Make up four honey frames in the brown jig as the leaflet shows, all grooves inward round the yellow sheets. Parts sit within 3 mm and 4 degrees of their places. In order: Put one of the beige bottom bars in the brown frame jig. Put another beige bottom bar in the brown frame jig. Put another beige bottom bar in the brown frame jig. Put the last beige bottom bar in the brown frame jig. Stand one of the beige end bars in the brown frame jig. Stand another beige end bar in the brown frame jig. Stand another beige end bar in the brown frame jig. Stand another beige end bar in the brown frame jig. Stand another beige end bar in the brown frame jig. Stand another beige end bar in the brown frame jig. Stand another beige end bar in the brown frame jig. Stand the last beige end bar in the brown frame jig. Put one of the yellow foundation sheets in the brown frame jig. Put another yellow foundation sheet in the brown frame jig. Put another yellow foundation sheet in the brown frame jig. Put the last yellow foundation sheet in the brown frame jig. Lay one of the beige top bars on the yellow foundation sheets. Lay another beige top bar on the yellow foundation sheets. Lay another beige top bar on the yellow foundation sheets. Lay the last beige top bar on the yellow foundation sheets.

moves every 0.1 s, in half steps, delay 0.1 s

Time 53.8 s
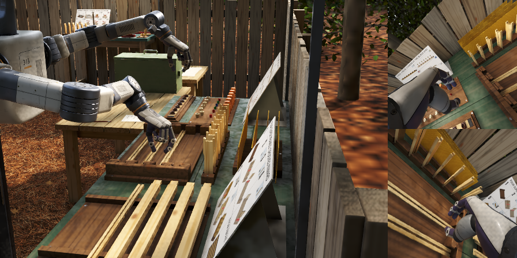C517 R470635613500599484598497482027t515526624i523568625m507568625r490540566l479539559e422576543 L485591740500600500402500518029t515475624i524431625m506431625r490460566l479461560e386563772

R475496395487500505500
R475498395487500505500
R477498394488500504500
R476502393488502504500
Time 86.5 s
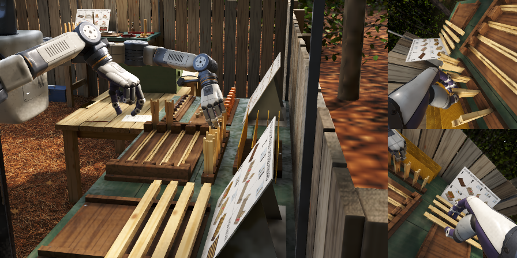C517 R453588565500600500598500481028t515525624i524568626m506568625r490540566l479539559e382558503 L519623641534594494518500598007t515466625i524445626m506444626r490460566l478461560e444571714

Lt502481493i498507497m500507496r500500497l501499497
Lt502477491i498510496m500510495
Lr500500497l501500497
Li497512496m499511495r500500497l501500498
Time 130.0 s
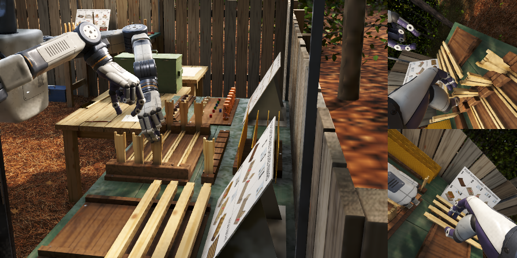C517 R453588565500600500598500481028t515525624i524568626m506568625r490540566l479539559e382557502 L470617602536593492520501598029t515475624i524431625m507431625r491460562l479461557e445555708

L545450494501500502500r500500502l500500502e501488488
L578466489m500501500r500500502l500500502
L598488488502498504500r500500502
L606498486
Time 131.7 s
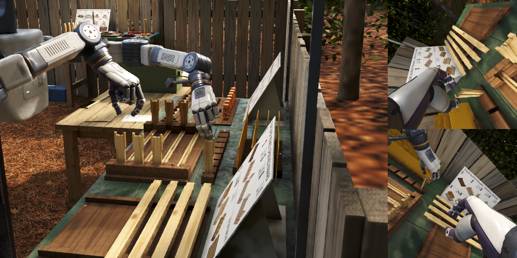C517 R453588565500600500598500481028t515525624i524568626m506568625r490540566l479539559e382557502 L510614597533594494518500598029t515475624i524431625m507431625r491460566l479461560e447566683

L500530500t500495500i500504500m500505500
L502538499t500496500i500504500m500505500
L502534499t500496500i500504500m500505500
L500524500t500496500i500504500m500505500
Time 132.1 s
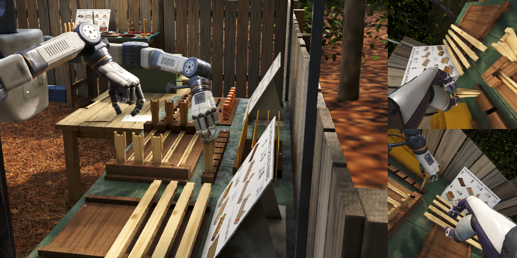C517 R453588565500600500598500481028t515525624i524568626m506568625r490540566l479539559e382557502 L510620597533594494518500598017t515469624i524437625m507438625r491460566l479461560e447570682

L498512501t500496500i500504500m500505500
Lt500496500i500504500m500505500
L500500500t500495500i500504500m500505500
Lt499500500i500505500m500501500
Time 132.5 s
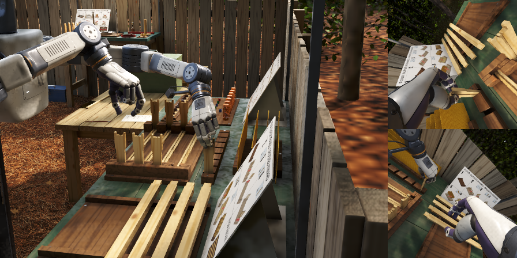C517 R453588565500600500598500481028t515525624i524568626m506568625r490540566l479539559e382557502 L510623597533594494518500598008t515465625i524442625m507443626r491460566l479461560e447571683

Li500505500
Lt500494498i499501499m499504498
Lt502484495i499503498m499507497r499499498l500500498
Lt503477492i498506497m499510496r500500497l501500497
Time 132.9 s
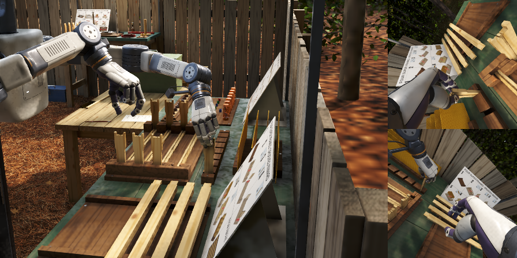C517 R453588565500600500598500481028t515525624i524568626m506568625r490540566l479539559e382557502 L510623597533594494518500598006t515465625i524443625m506444625r490460566l478461559e447571682

Lt503476491i498509496m499511495
L500500500t503478491i498510496l501501497
Ll501501497
Lm500512494
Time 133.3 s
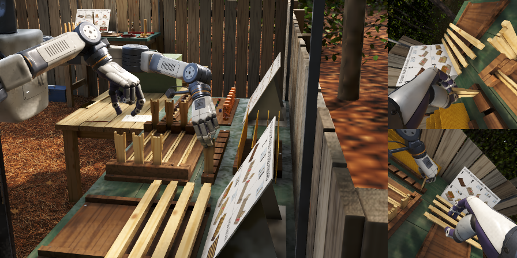C517 R453588565500600500598500481028t515525624i524568626m506568625r490540566l479539559e382557502 L510623597533594494518500598004t515463624i523443625m505444626r491460563l479462556e447571682

hold
hold
Lt502479492
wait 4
L500490500
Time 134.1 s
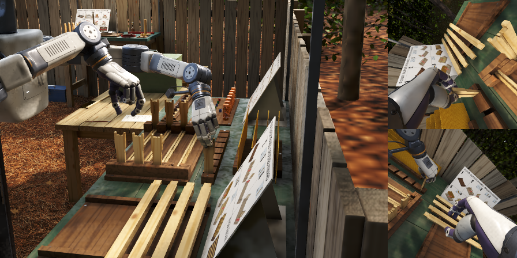C517 R453588565500600500598500481028t515525624i524568626m506568625r490540566l479539559e382557502 L510623597533594494518500598004t515463624i524444625m507444626r491460563l480462554e447571682

L500478500
L500458500e503470501
L495446503502500499500
L472440506
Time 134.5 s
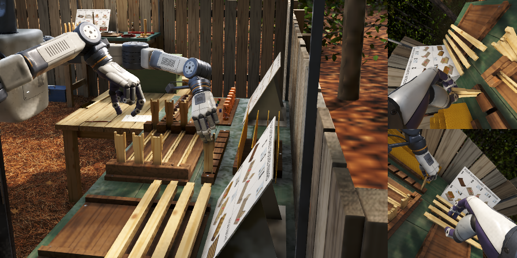C517 R453588565500600500598500481028t515525624i524568626m506568625r490540566l479539559e382557502 L510615597534594494518500598004t515463624i524444625m507444626r491460563l480462554e447566683

L444448510500500500500
L420468512
L409488513499500498500e498466567
L413502508499502498500e494468556
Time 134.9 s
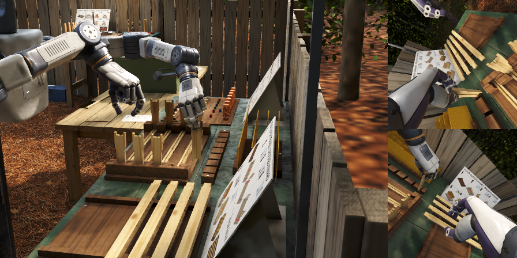C517 R453588565500600500598500481028t515525624i524568626m506568625r490540566l479539559e381557502 L496608599535594494518500598004t515463624i524444625m507444626r491460563l480462554e447559696

L429506504497502499500
L451508502498502501500
L470504500
L487504500
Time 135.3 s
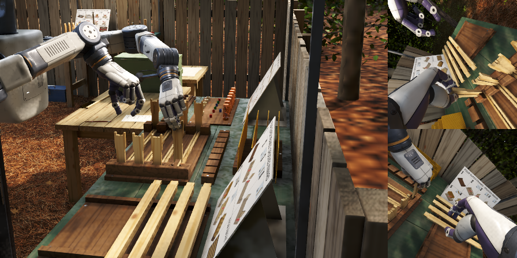C517 R453588565500600500598500481028t515525624i524568626m506568625r490540566l479539559e382557502 L484609600535593493519501598004t515463624i524444625m507444626r491460563l480462554e446556702

L495502498
hold
hold
hold
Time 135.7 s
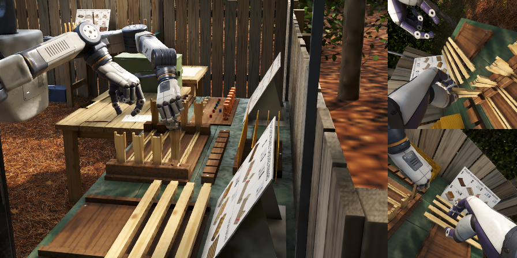C517 R453588565500600500598500481028t515525624i524568626m506568625r490540566l479539559e382557502 L484610599535593493519501598004t515463624i524444625m507444626r491460563l480462554e446556702

L500502500500504500500
L498504501499506498500
L498508501499508498500
L500512500
L500518500500504500500
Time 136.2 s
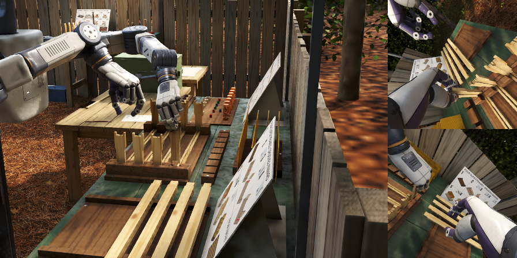C517 R453588565500600500598500481028t515525624i524568626m506568625r490540566l479539559e382557502 L484611599535593491523501597004t515463624i524444625m507444626r491460563l480462554e446558703

L500522500
L500530500
L500538500
L500538500
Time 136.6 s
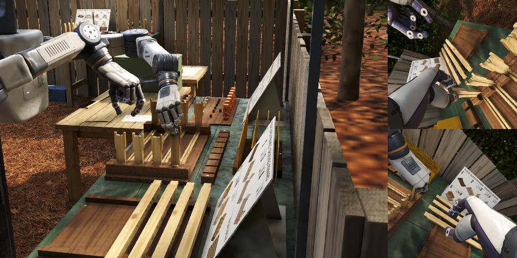C517 R453588565500600500598500481028t515525624i524568626m506568625r490540566l479539559e382557502 L484616599535593490524501597004t515463624i524444625m507444626r491460563l480462554e446562702

L500528500
L500516500e501502497
hold
hold
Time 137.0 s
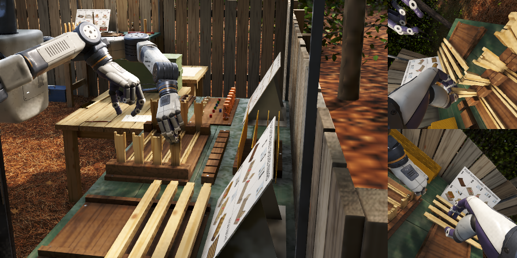C517 R453588565500600500598500481028t515525624i524568626m506568625r490540566l479539559e382557502 L484621599535593490524501597004t515463624i524444625m507444626r491460563l480462554e446563702

hold
hold
R499500510500496500500t500499501i500501500 Lt501489496i499505498m499506497
R498500522500494500500 Lt499500500i500501500m500501500
R496500543500490500500 Lt500502500i500498500m500498500
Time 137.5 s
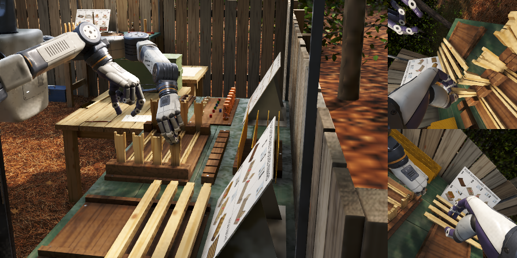C517 R452588566500600500598500482029t515525624i524569626m506568625r490540566l479539559e382557503 L484621599535593490524501597005t515463624i524443625m506444626r491460563l480462554e446563702

R495500562500486500500 L500498500t500504500i500496500m500496500
R492500582500480500500 L501488502t500507500i500491500m500490500r500500501l500500501
R491500592500478500500 L503474501m500491499r500500502l500500502
R489500588500478500500 L507452508498496501500t500504500i500496501m500495500l500499504
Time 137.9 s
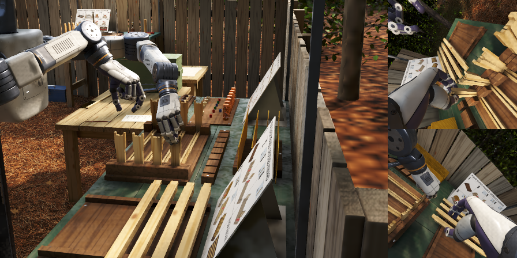C517 R451588579500600500600500493029t515524625i524569626m506568625r490540566l479539559e392556508 L484619599535593490524501597017t515469625i524437625m506438626r491460564l479462555e446562702

R490500574500482500500 L511442517498490501500l500499503
R495500553500488500500 L525452539497478504500i500501500m500501500r499500501l500499503e492466532
R498500533500492500500 L538476557497468506500e489472542
R500500516 L547492570495462507500e489484547
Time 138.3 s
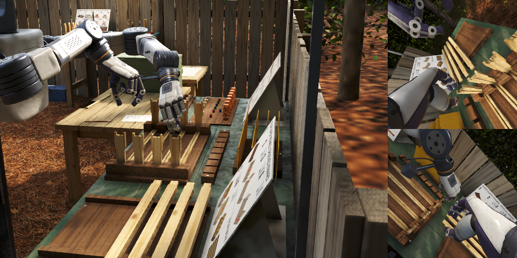C517 R449588593500600499600500505029t515524625i524569626m506568625r490540566l479539559e400555514 L488610605535594493514502599021t515471624i524435626m506435626r490460566l479461559e445556708

L549498569493460508500e488488545
L549500569493460508500e488488541
L549500569495460507500
L548500572494460506500
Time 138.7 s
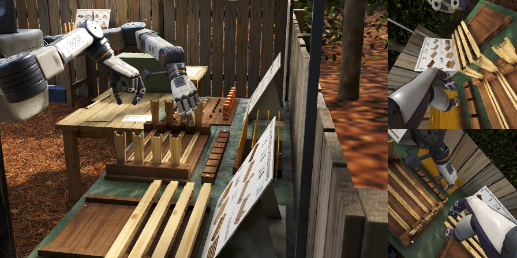C517 R449588594500600499600500506029t515524625i524569626m506568625r490540566l479539559e400554515 L497609619530595498486507599021t515472624i524435625m506435625r490460566l479461559e442554717

L547502570494462506500
L547500570495462507500
L550500571495460507500e491490521
L549500569495460507500e490486519
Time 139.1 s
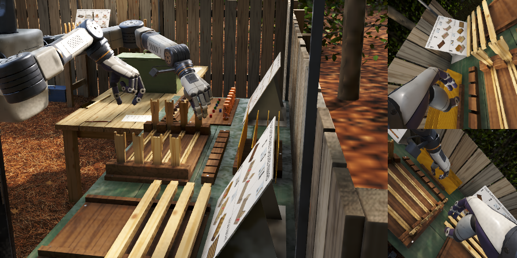C517 R449588594500600499600500506029t515524625i524569626m506568625r490540566l479539559e400555514 L507610634526597501459510591021t515472625i524435625m506435625r490460566l479461559e440553723

L549498569495460507500
L547500570495460507500
L550500571495460507500
L550500571497462506500
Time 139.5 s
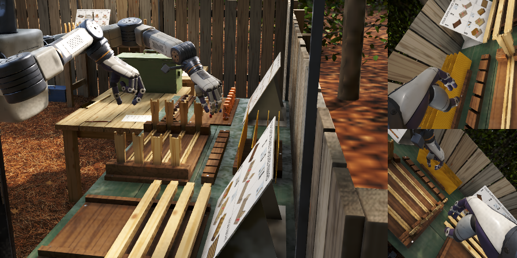C517 R449588594500600499600500506029t515524625i524569626m506568625r490540566l479539559e400554514 L516610648520598504435510575021t515472625i524435625m506435625r490460566l479461559e438552727

L549502569497462506500
L547506570494462506500e499498503
L548508572494460506500
L548508572495460507500
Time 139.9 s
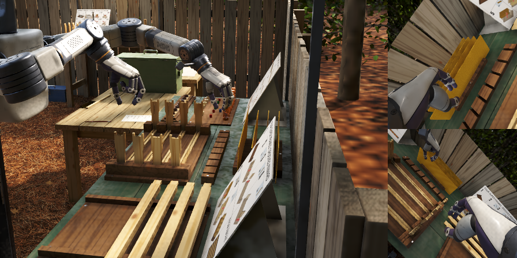C517 R449588594500600499600500506029t515524625i524569626m506568625r490540566l479539559e400555514 L526611663513599504416509554021t515472625i524435625m506435625r490460566l479461559e438552728

L549510569495460507500
R500500500 L549514569495460507500
L549518569497462506500
L549518569495462507500e513510473
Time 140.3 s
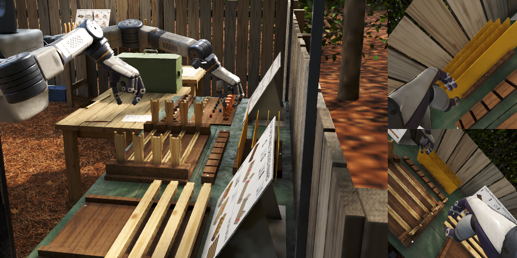C517 R449588594500600499600500506029t515524625i524569626m506568625r490540566l479539559e400555515 L537613679506600503403505525021t515472625i524435625m506435625r490460566l479461559e439555725

L547520570494462506500
L543518563496464505500
L537516555497470504500
L527510538497478504500
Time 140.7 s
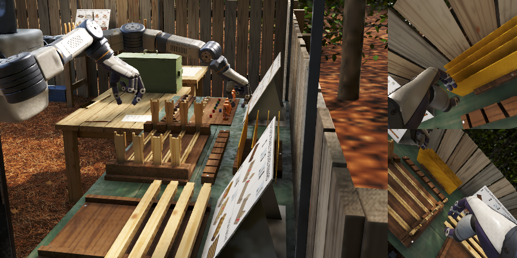C517 R449588594500600499600500506029t515524625i524569626m506568625r490540566l479539559e400554515 L545617691502600500400502502021t515472625i524435625m506435625r490460566l479461559e442559718

L518506524499486503500
L508504511
hold
hold
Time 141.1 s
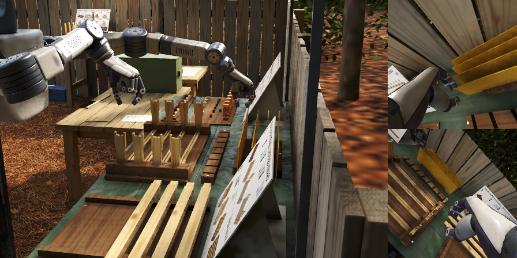C517 R449588594500600499600500506029t515524625i524569626m506568625r490540566l479539559e400554515 L548618695500600500400500494021t515472625i524435625m506435625r490460566l479461559e444561715

hold
B502499495
B509499482
B518500463
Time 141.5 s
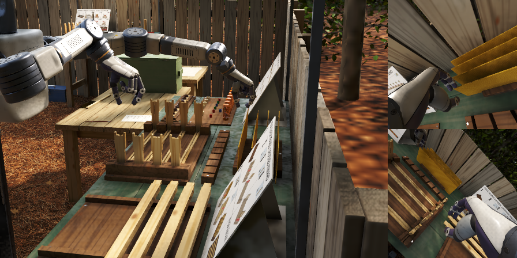C517 R449588592500600499600500504029t515524625i524569626m506568625r490540566l479539559e399555513 L549618692500600500400500496021t515472625i524435625m506435625r490460566l479461559e446561713

B526500447
B530500438
B530501438
B526503446
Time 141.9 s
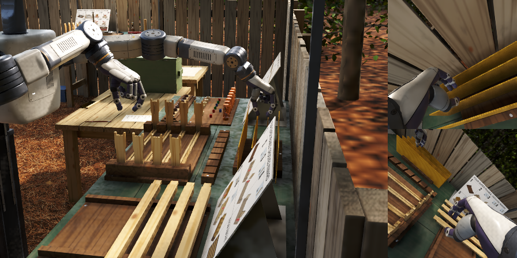C517 R453588572500600499599500488029t515524625i524569626m506568625r490540566l479539559e389555502 L567618653500600500401500512021t515472625i524435625m506435625r490460566l479461559e468561691

B518503461
B509501480
R497498506500500500500
R496498502
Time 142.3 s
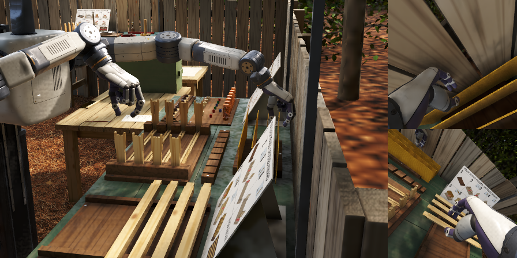C517 R452588564500600500598500480029t515524625i524569626m506568625r490540566l479539559e384555499 L573618637500600500402500519021t515472625i524435625m506435625r490460566l479461559e477561682

hold
hold
hold
hold
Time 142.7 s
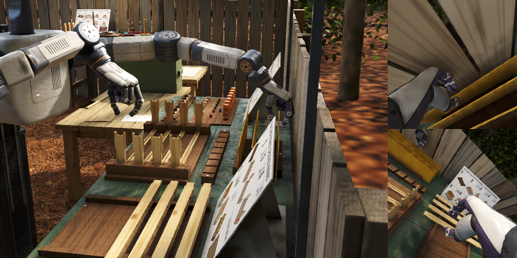C517 R452588564500600500598500481029t515524625i524569626m506568625r490540566l479539559e384555499 L573618637500600500402500519021t515472625i524435625m506435625r490460566l479461559e477561682

hold
hold
L500506504t500495500i500505500m500505500
L502514508
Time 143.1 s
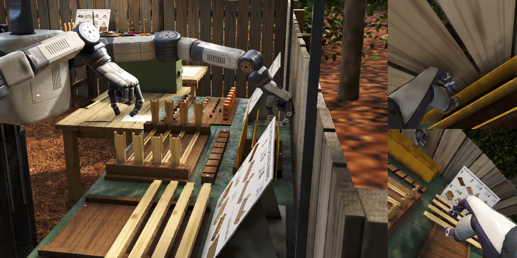C517 R452588564500600500598500481029t515524625i524569626m506568625r490540566l479539559e384555499 L573618637500600500402500519020t515471625i524436625m506436625r490460566l479461559e477561682

L502526508500498500500t500495500i500505500m500505500
L503532505t500495500i500505500m500505500
L501532502t500495500i500505500m500505500
L500522500t500495500i500506500m500505500
